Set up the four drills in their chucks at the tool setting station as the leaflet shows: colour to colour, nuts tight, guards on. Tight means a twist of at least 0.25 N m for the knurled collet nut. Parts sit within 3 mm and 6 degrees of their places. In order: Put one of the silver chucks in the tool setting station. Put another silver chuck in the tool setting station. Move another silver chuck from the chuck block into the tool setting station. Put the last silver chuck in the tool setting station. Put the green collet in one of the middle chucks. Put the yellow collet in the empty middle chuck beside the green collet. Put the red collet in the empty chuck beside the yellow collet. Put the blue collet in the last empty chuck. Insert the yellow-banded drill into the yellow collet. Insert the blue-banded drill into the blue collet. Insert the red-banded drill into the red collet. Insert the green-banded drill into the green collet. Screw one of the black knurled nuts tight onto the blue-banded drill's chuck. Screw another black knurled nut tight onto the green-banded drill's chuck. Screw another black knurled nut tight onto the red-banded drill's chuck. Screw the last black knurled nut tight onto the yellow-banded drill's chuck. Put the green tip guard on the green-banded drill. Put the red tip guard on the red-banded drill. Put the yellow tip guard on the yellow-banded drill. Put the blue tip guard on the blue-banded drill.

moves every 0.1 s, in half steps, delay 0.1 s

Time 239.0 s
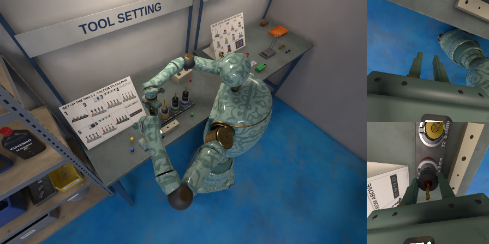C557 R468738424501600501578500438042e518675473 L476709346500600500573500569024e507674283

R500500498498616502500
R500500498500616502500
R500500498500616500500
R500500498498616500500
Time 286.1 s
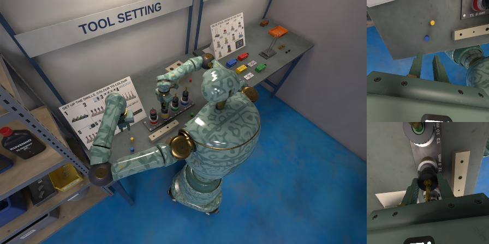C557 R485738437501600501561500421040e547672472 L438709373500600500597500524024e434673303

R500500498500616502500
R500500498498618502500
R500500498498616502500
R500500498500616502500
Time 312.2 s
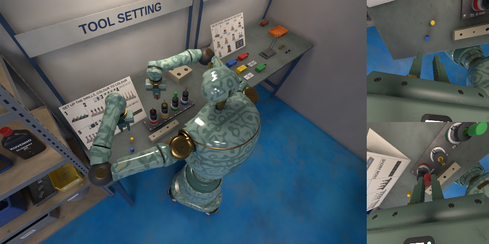C557 R473713431501600500600499507015e540656458 L438709373500600500597500524024e434673303

R479520470498488502500
R492514491
hold
R502500500500500500500
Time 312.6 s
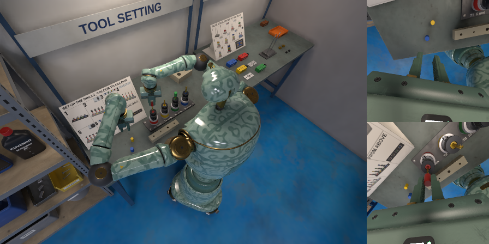C557 R468717423500600500598500519015e534658451 L438709373500600500597500524024e434673303

hold
hold
R500504502
R502508502502500500500
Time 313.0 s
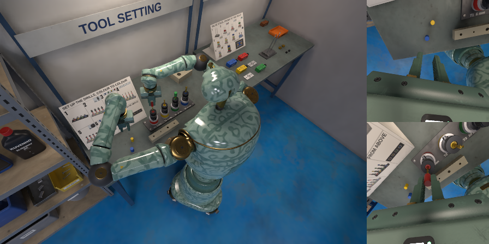C557 R468717423500600500598500519015e534658451 L438709373500600500597500524024e434673303

R502508500
R500508500
R500506500
R502504500
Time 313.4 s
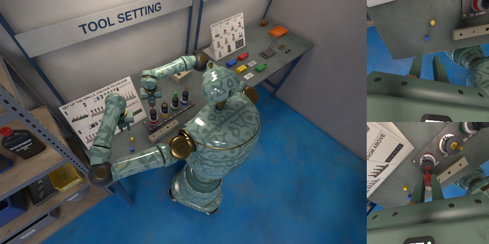C557 R468719423500600500598500519015e534659451 L438709373500600500597500524024e434673303

R502502500
R500502500
R500504500
R502504500
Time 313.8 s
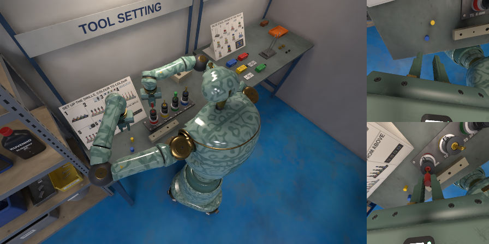C557 R468720423500600500598500519015e534660451 L438709373500600500597500524024e434673303

R502506500
R502508500
R502510500
R500510500
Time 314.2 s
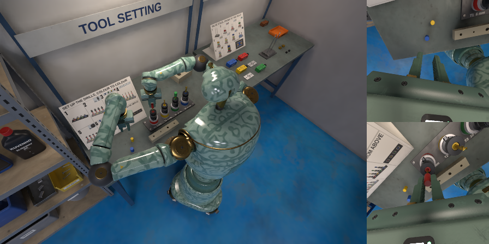C557 R468721423500600500598500519015e533661452 L438709373500600500597500524024e434673303

R500510500
R500510500
R502510500
R502510500
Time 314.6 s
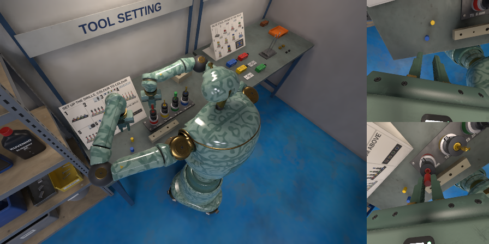C557 R468724423500600500598500519015e533662452 L438709373500600500597500524024e434673303

R502508500
R500506500
R500504500
R502504500
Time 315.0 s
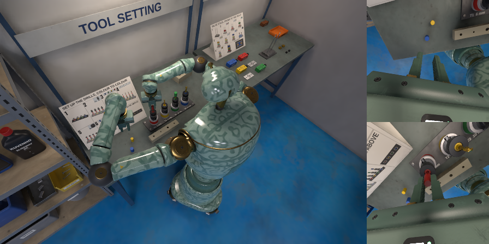C557 R468726423500600500598500519015e533663452 L438709373500600500597500524024e434673303

R502504500
hold
R500502500
R500504498
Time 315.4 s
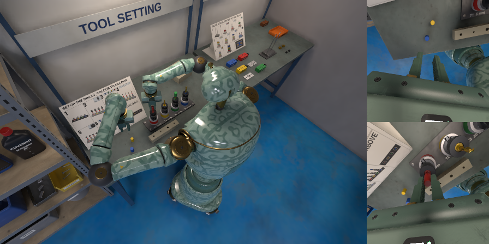C557 R468727423500600500598500519015e533664453 L438709373500600500597500524024e434673303

R502506500
R500500500
R500500500
hold
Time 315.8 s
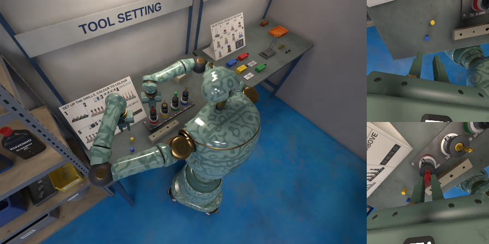C557 R468727423500600500598500519015e533664452 L438709373500600500597500524024e434673303

hold
hold
hold
R502500500500500500515
hold
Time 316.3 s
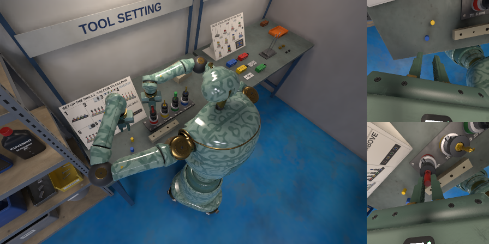C557 R468727423500600500598500519015e533664452 L438709373500600500597500524024e434673303

hold
hold
hold
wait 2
R500476500 L501502514500498500518
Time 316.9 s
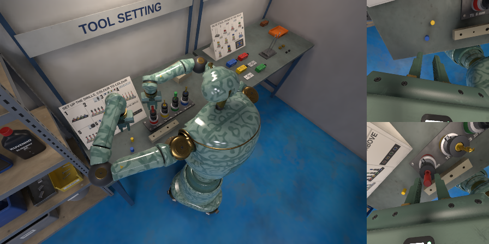C557 R468727423500600500598500519030e533664453 L438709373500600500597500524024e434673303

R505454503500502500500 L500510531500496500500
R532446516500508500500 L499534543500492500500
R560450533500516500500 L498558547500488500500
R586462550500522498500 L500582541500484502500
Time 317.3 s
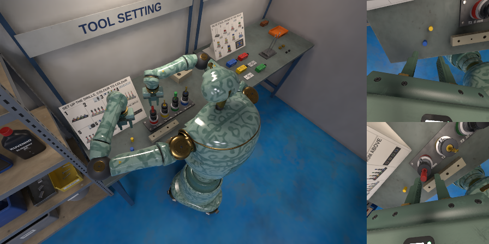C557 R472718425500600501599500515030e536659454 L437715381500600500596500528042e432672309

R602472559498526498500 L500600531500482502500
R609480561498530500500 L500608518502480502500
R611486563500532498500 L500606512502480502500
R613488562499532496500 L501598506502484500500
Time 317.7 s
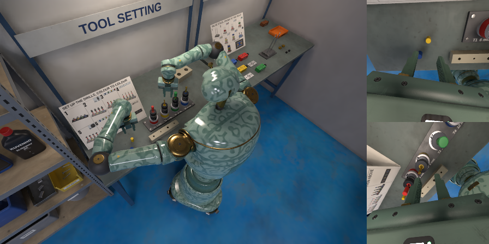C557 R494712438499600500600501494030e555653471 L437737387500600499591500542042e429678315

R613490562500534498500 L500586502502488500500
R613492564500536498500 L502566500502492502500
R613492564500536498500 L502544498
R613494562500536498500 L502520498500498500500
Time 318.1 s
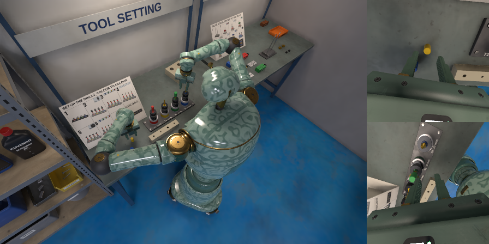C557 R518710453499600500595501469030e580652483 L437754388500600500587500549042e428684317

R613496562500534498500 L502504498500498500500
R613496564499534496500
R613496564499534496500
R611498563502532498500 L500500500
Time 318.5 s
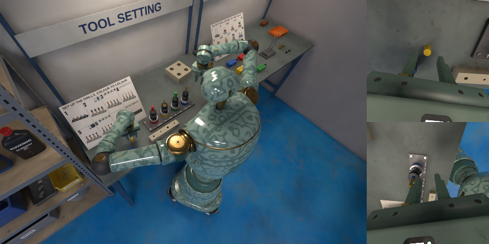C557 R542709466499600499584500445030e609655485 L437755387500600500587500550042e428685317

R611498563502530498500
R606498558500526498500
R595500552500522498500
R572500540502516498500
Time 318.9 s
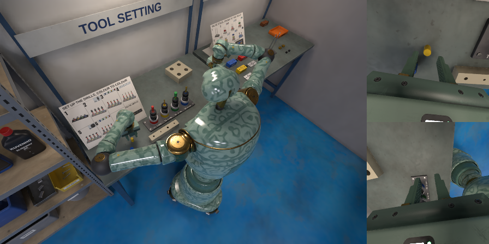C557 R566709479499600499571500429030e635664479 L437755388500600500587500550042e428685317

R548500527501512496500
R525500513
hold
hold
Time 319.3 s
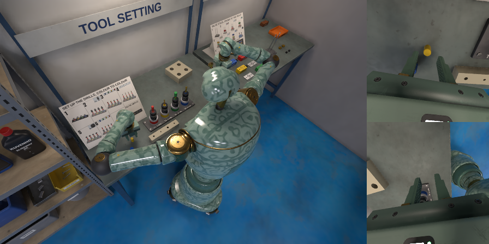C557 R574709484500600499565500424030e644670475 L437755388500600500587500550042e428685317

hold
L496514503
L493528504
L495534503
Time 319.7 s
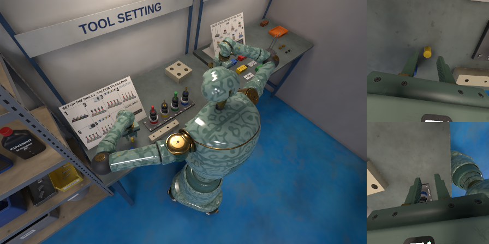C557 R574709484500600500565499424030e644670475 L436758388500600500587500550042e428686318

L498534500
L502520500
L502506498502500502460
L500500498502500502460
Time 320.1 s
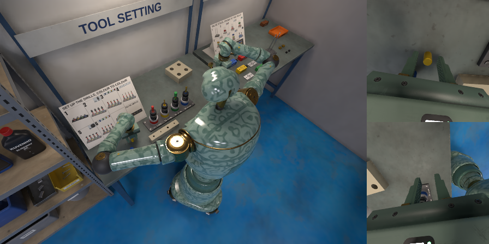C557 R574709484501600500565499424030e643670475 L436763388500600500587500550042e428688319

L500498500500500500467
hold
hold
hold
